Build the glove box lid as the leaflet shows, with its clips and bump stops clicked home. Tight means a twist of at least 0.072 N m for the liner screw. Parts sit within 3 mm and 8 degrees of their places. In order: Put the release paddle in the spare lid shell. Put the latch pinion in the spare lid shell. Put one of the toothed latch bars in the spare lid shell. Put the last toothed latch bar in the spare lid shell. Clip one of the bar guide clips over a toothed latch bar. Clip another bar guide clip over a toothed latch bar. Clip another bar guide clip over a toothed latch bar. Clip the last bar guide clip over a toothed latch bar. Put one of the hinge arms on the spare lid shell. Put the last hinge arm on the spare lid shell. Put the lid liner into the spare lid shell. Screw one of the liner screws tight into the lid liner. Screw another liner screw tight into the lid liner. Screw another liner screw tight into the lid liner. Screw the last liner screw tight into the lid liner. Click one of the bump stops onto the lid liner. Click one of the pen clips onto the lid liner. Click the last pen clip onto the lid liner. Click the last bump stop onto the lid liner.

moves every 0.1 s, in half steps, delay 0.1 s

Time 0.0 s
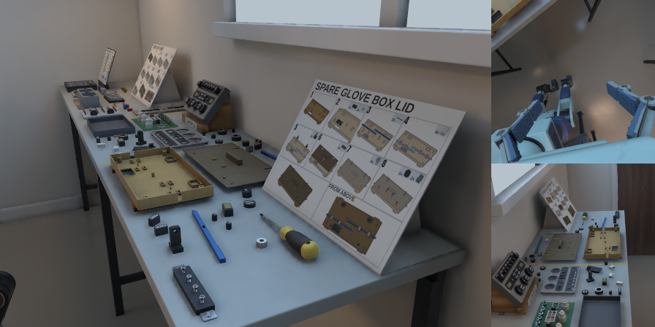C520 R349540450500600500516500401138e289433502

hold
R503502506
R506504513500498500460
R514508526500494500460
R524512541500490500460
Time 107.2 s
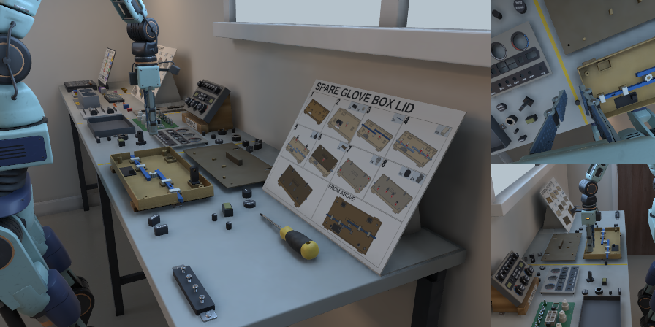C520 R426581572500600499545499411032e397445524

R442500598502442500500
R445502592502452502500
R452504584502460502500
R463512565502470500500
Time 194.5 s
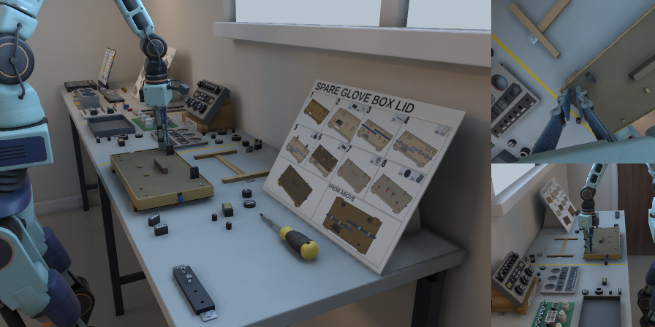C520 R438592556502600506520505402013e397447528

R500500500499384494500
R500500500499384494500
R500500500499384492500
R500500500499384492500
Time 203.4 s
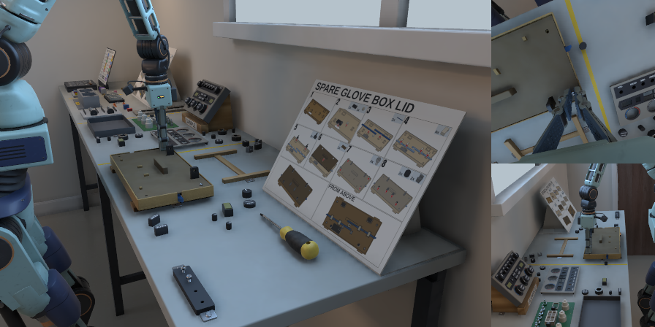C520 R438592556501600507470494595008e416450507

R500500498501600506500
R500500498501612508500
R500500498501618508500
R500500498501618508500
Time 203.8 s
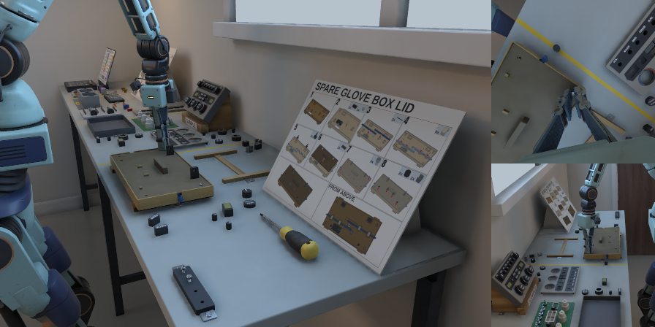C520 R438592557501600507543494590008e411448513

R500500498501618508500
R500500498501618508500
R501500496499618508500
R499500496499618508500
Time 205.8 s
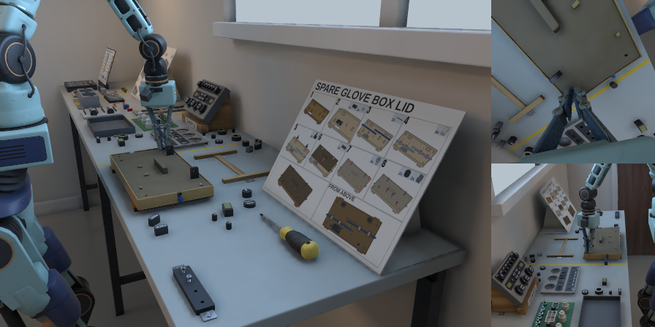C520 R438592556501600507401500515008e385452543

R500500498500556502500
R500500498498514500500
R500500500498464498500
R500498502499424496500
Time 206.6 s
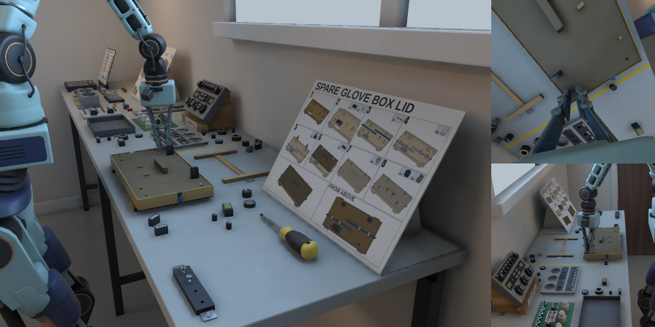C520 R438592556502600506405504468013e389449538

R500500500497384493500
R502498500497382491500
R500500500499382492500
R500500500499384494500
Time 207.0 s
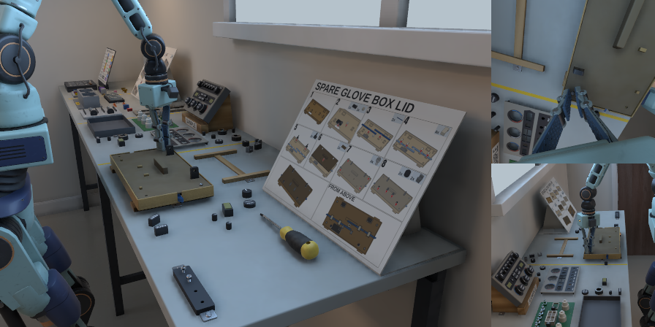C520 R438592556502600506465506406013e394448532

R500500500499384494500
R500500500499384492500
R500500500499384492500
R500500500497384493500
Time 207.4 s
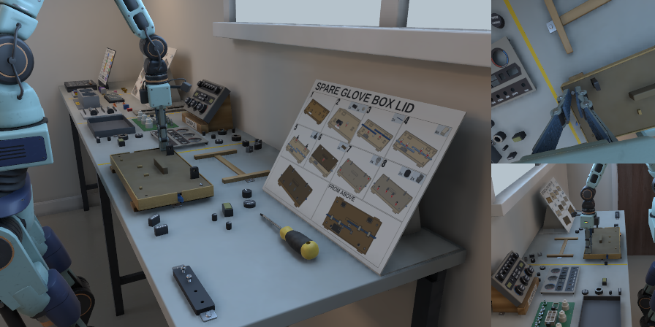C520 R438592556502600506551505414013e399447526

R500500500497384493500
R500500500499386492500
R500498500499384492500
R500500500499384494500
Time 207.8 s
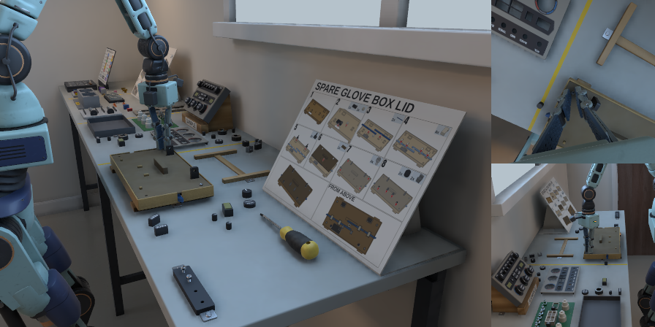C520 R438592556502600506599499484013e404447520

R500500500499384494500e520502477
R500500500499384492500
R498500500499384492500
R500500500497384493500
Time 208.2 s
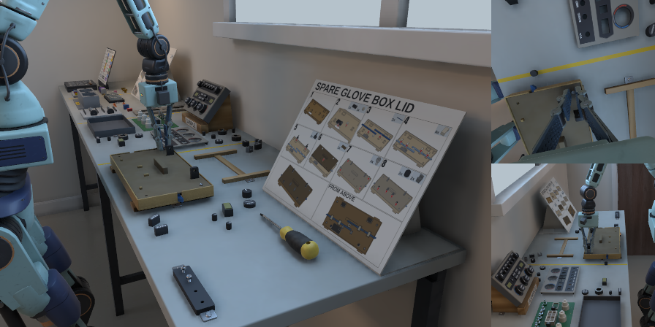C520 R438592556502600507574494566013e409447514

R500500500497384493500
R500502500499388492500
R500502498499394492500
R500504500499412494500
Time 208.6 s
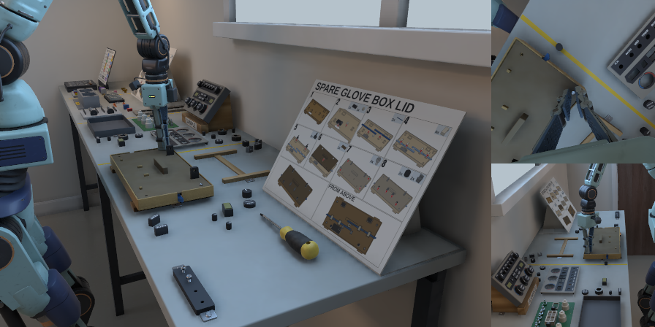C520 R438592556502600506497494600013e414449509

R500504502500448498500
hold
R500502500
hold
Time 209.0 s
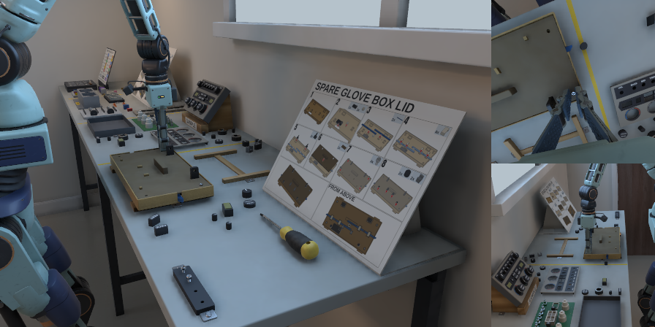C520 R438592556501600506465495593013e416450507

R500500500500500500495
hold
hold
R500502498
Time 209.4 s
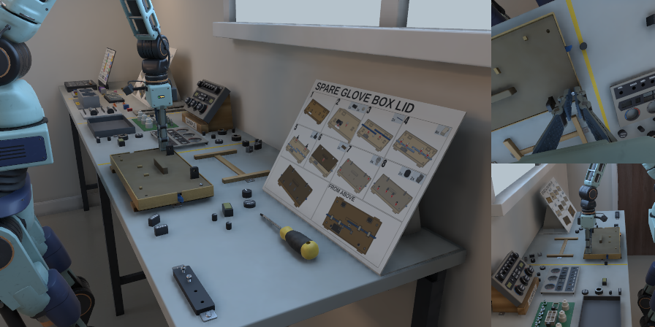C520 R438592556501600506464495593008e416450507

R500502498500508500500
R500502498500540502497
R500502498501574504500
R500502498501600506500
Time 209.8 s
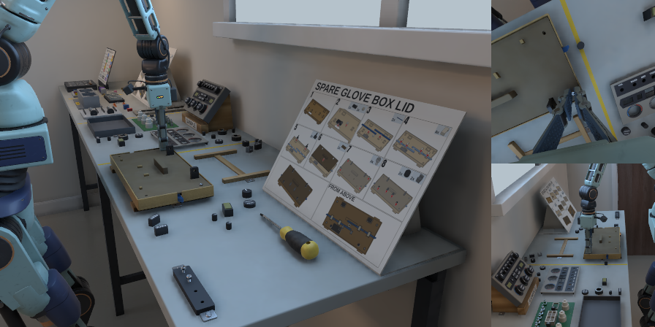C520 R438592556502600506484494599008e414449509

R500502498501612508500
R500502498501618508500
R501502496501618508500
R501502496501618508500
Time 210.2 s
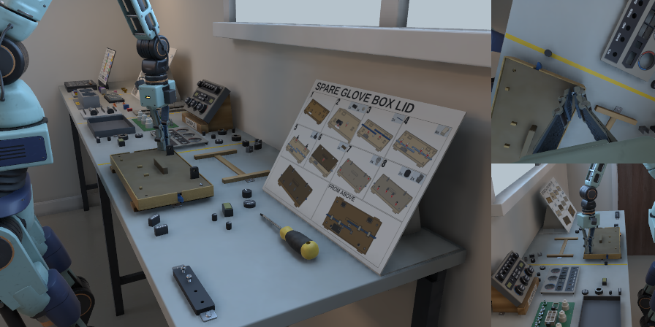C520 R438592557502600507562494578008e409448515

R501502496501618508500
R501502496501618508500
R501502496501618508500
R501502496501618508500
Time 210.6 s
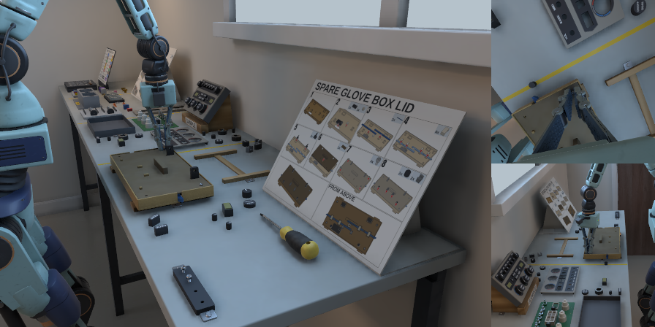C520 R438592557502600507600498502008e405447520

R499502496501620508500e472500536
R499502496500618510500
R498502498500618510500
R498502498499618508500
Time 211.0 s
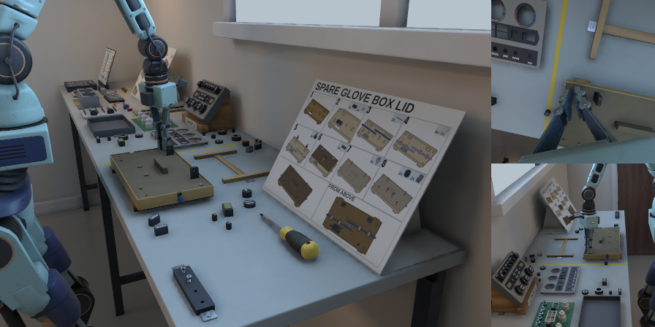C520 R438592556501600507564505423008e399447526

R498502498499616508500
R498502498501618508500
R498502498503616509500
R498502498501616508500
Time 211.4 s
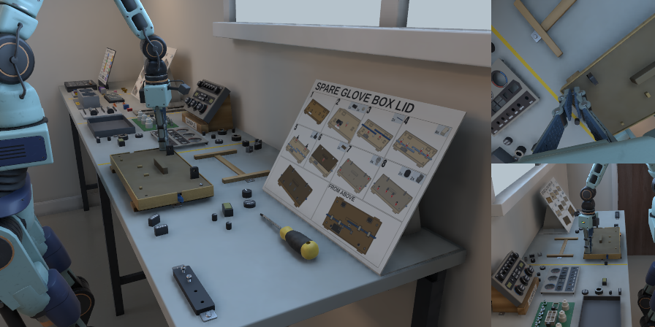C520 R438592556502600506481507402008e394448533

R498502498501618508500
R498502498501618508500
R498502498501618508500
R498502498501618508500
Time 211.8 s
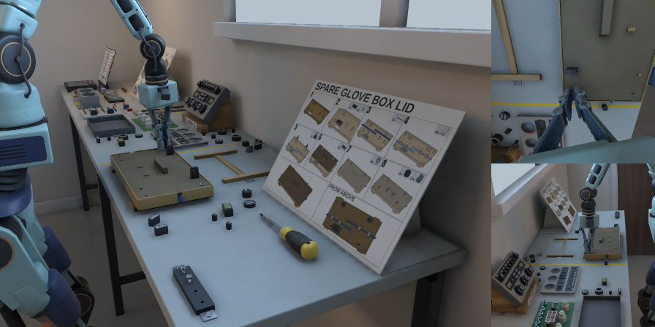C520 R438592556501600506412504453008e389450539

R498502498501614508500e470516538
R500502498501606506500
R500502498501590506505
R500500498499554504500
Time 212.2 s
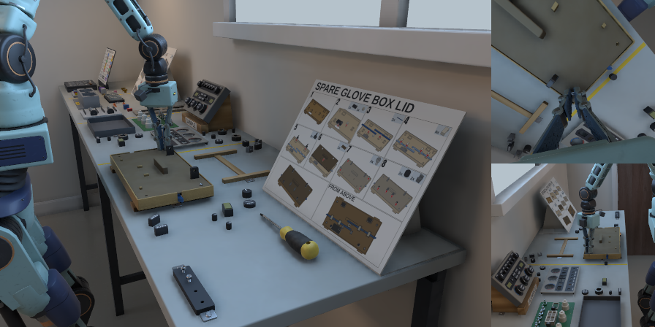C520 R438592556502600507406499533008e384453546

R500500498498512502500
R500500500498464498500
R500498502499426494500
R500498500499400494500
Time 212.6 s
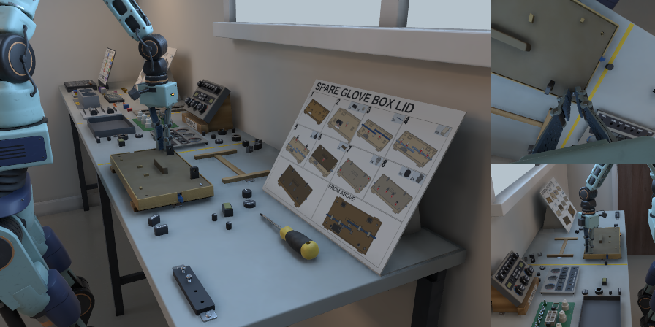C520 R438592556501600506404499529013e384452544

R500498500499388494500
R502500500499386492500
R500500502499384492500
R498500500499382492500
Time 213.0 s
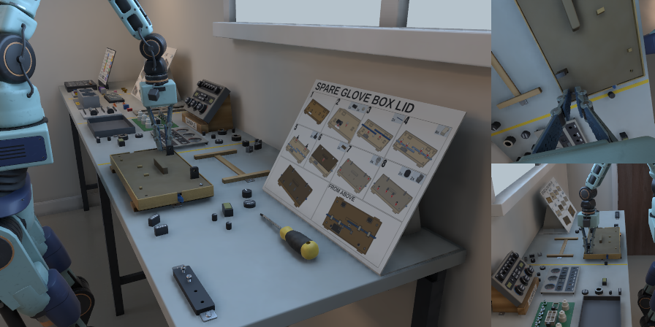C520 R438592556502600506414505448013e390449537

R500498500499382492500
R500498500497382493500
R500500500497384493500
R500500500499384492500
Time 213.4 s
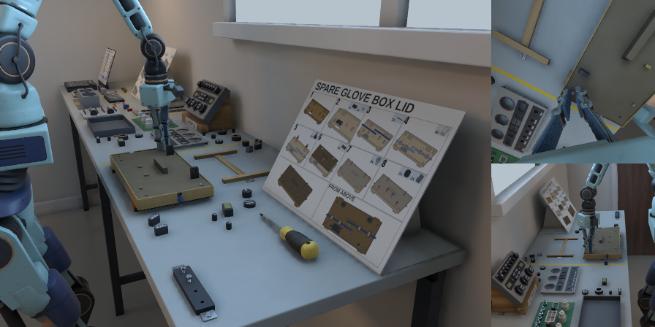C520 R438591556501600506487506401013e395447531

R500500500499384492500
R500500500499386494500
R500500500497384493500
R500500500499386492500e515500480
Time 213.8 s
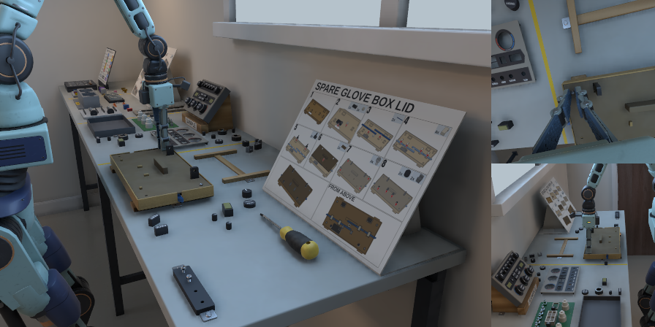C520 R438592556501600506568504427013e401447525

R500500500499384492500
R500500500497382491500
R500500500497384493500
R500500500499384494500
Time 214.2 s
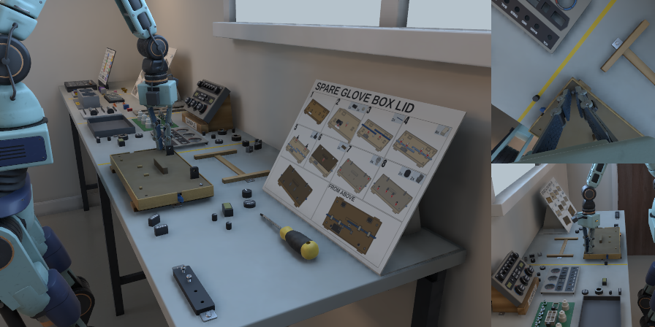C520 R438592556502600506600498507013e405447520

R500500500499384494500
R500500500499382492500
R500500500499386492500
R500500500499384492500
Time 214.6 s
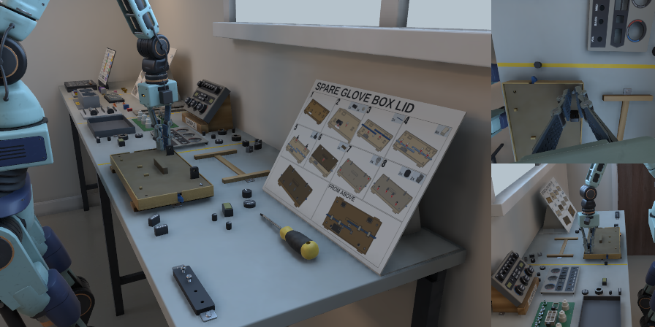C520 R438592556502600506557494582013e410448513

R500500500499388494500
R500502500499396494500
R500504498499412494500
R500504500499448496500
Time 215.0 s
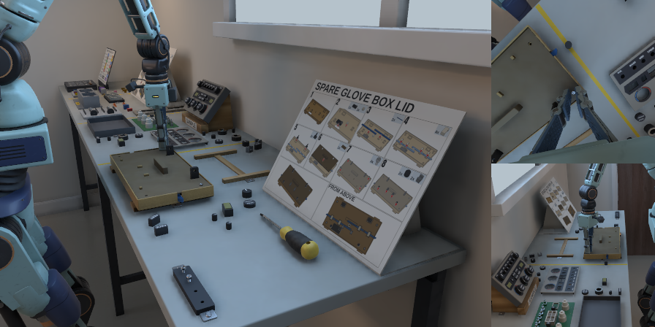C520 R438592556501600506480494598013e415450507

R500502500500482500500
R500502500500498500500
hold
R500500500
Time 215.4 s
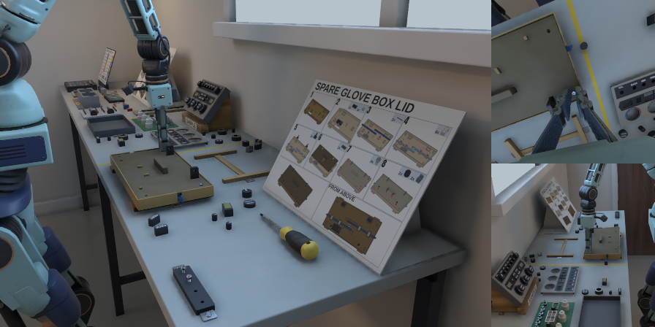C520 R438592556502600506465495593013e416450507

R500500500500500500495
hold
hold
hold
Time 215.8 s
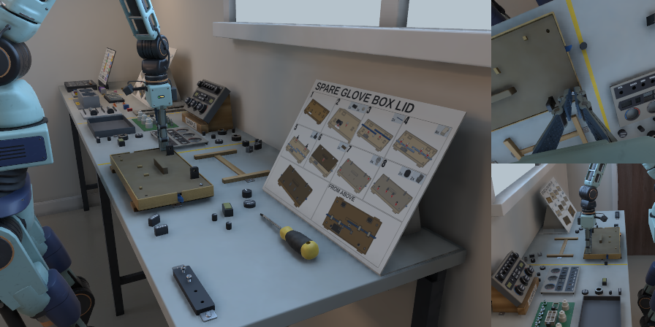C520 R438592556502600506464495593008e416450507

R500502498500508502500
R500502498501540504497
R500502498501574504500
R500502498499600506500
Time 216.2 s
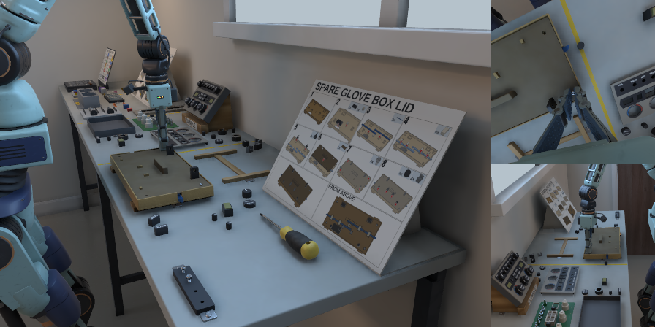C520 R438592556501600507484493599008e414449509

R500500498501612508500
R500500498501618508500
R500500498501616508500e472492536
R500502498501618508500
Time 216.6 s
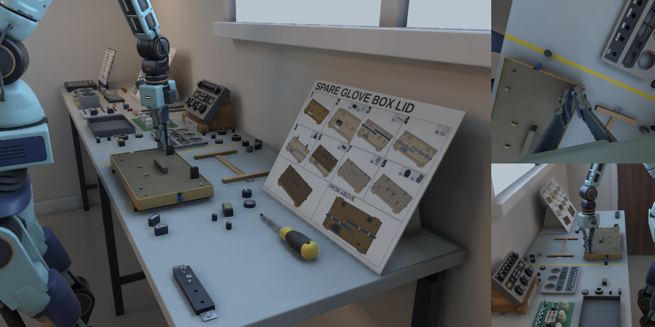C520 R438592557501600507562494578008e409448515

R500502498501618508500
R500502498499616508500
R500500498499616508500
R498500498501616508500
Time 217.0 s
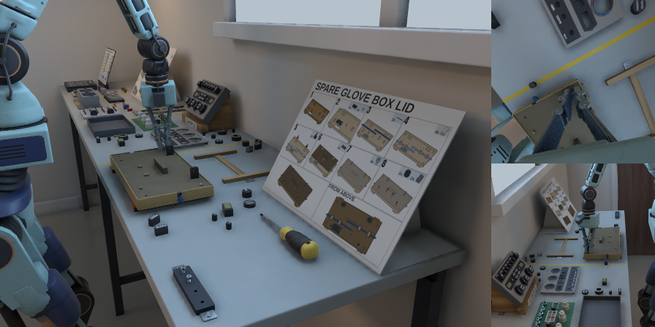C520 R438592557501600506600499501008e404447522

R498500498501616508500
R498500498501618508500
R498502498501616508500
R498502498501616508500
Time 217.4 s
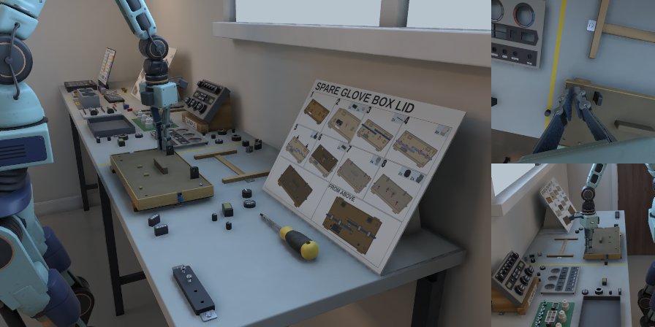C520 R438592556502600507564504423008e399447527

R498502498501616508500
R498502498501614508500
R498502498501616508500
R498502498501618508500
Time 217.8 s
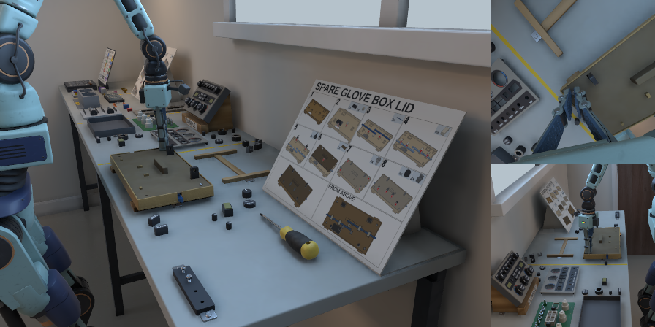C520 R438592556502600507481507402008e394448533

R498502498501616508500
R498502498501616508500e472512536
R498502498501618508500
R498502498501616508500
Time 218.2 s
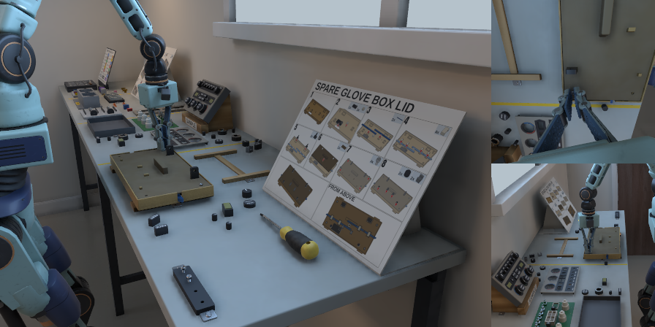C520 R438592556501600506412504453008e388450540

R500502498501614508500
R500502498501606506500
R500502498501590506505
R500500498499554504500
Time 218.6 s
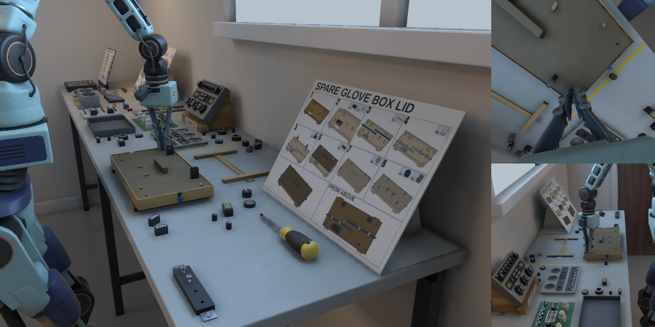C520 R438592556502600507405499533008e384453546

R500498500498512500500
R498498502498464498500
R498498500499424496500
R502500498499400494500e520488475
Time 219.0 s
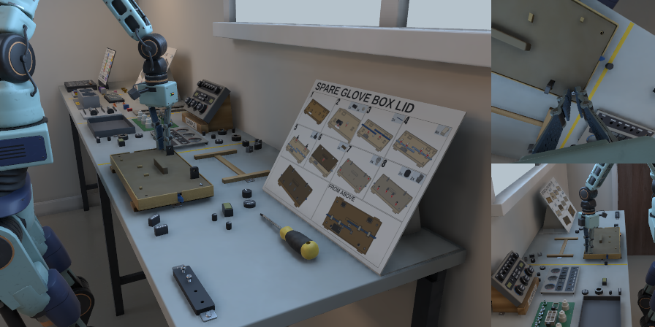C520 R438592556501600506404499529013e384452544

R500500500499388492500
R500500502499386492500
R500498500499384494500
R500498500497382493500
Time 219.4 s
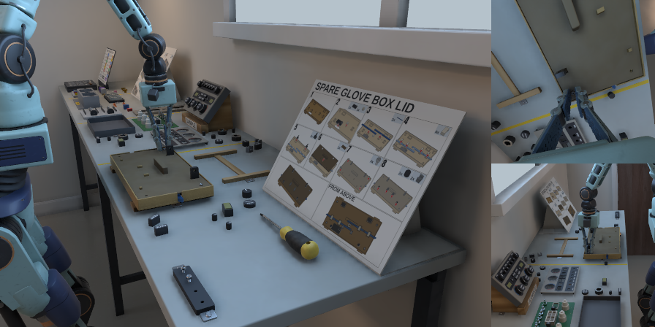C520 R438592556502600506415505448013e390449538

R500500500499384492500
R500500500499384492500
R500500500499386494500
R500500500499386494500
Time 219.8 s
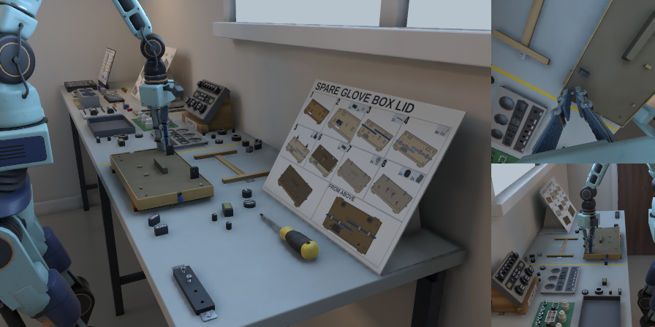C520 R438592556502600506487507401013e395447531

R500500500499384492500
R500500500497382491500
R500500500497382491500
R500500500499384494500
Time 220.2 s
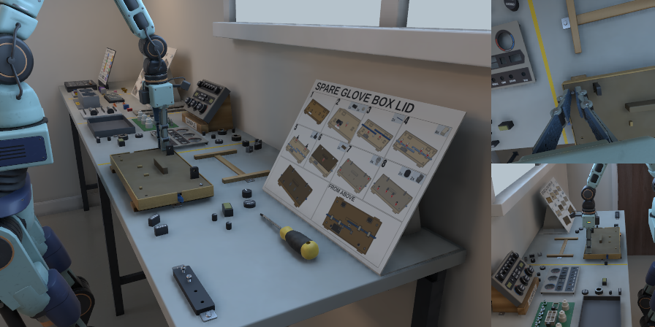C520 R438592556502600506569503427013e400447525

R500500500499386494500
R500500500499386492500
R500500500499384492500e518500479
R500500500497384493500
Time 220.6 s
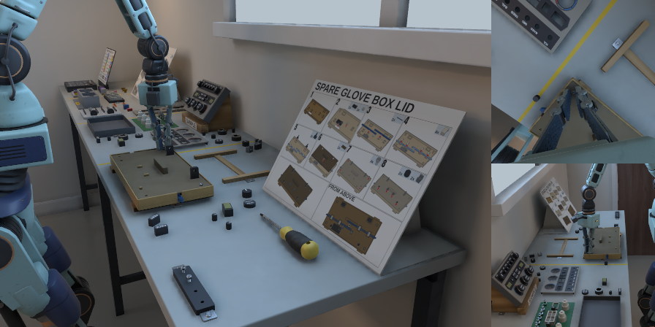C520 R438592556502600506600498507013e405447519

R500500500497384493500
R500500500499384492500
R500500498499386492500
R500500500499384492500
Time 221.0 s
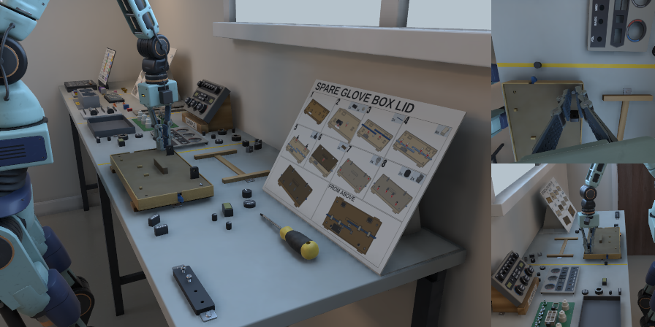C520 R438592556502600506558494581013e410447514

R500500500499386494500
R500502500499396494500
R500504500499412494500
R500504500499446496500
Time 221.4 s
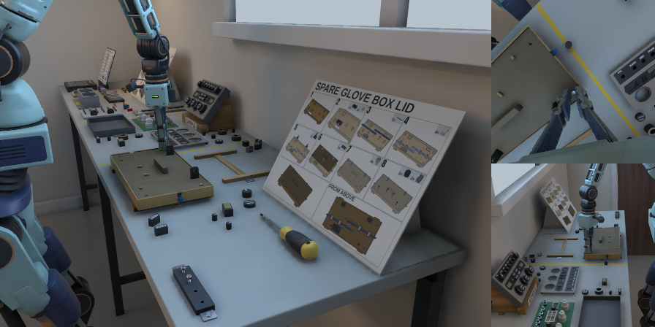C520 R438592556502600506480494598013e415449508

hold
hold
hold
R500500500
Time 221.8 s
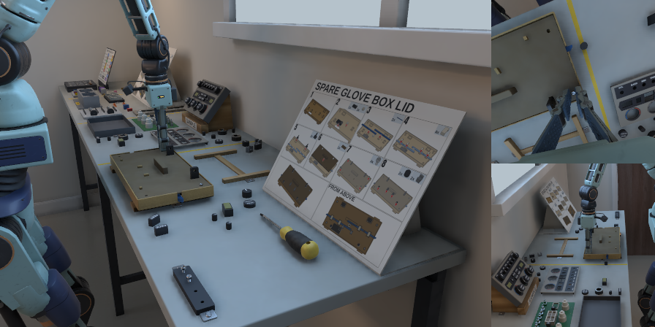C520 R438592556502600506465495593013e415450507

R500500500500500500495
hold
hold
hold
R500500498500520502500
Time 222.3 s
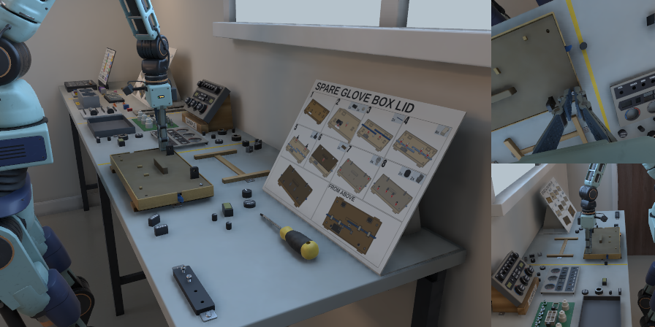C520 R438592556502600506465495593008e415450507

R500502498501556504497
R500502498501584506500
R500502498501604506500
R500502498501610508500
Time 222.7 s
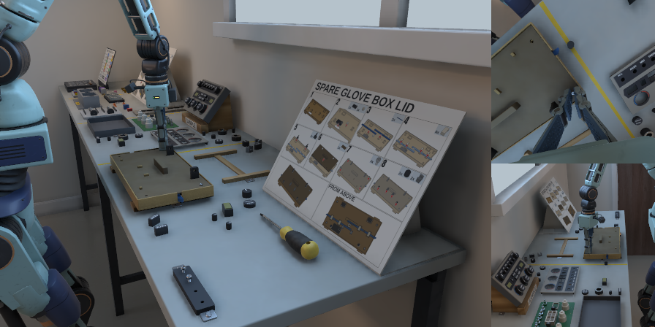C520 R438592556501600507510493599008e412448511

R500502498501612508500e472494534
R500502498499612508500
R500502498499612508500
R500502498501614508500
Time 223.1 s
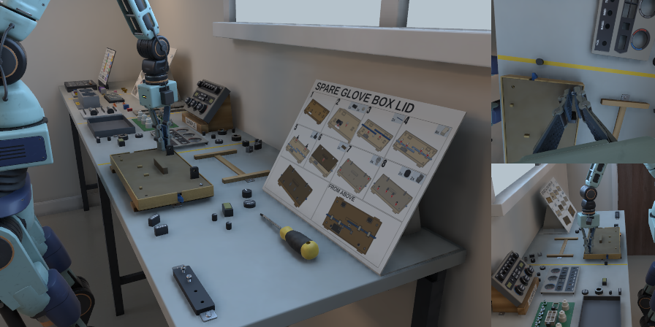C520 R438592557501600507581495559008e407447517

R500502498501614508500
R500502498499614508500
R500502498499612508500
R498502498501612508500
